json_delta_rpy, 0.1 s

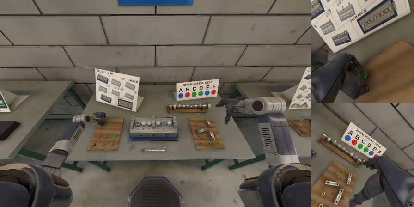R 467 -390 247, 0 0 -100, 100 0 0, 96, tips 15 -12 123, 21 106 124, 4 106 125, -13 107 122, -28 104 102. L 549 413 17, 0 0 -100, -100 -1 0, 10, tips 17 -29 107, 18 -63 108, 7 -44 69, -10 -40 61, -21 -39 55. Base. Head 0 49. Camera 112 0 742, 66 0 -75, 0 -100 0

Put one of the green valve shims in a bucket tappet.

{"left": {"position": {"x": -1.5, "y": -7.0, "z": 10.7}, "grip": 0.08}}
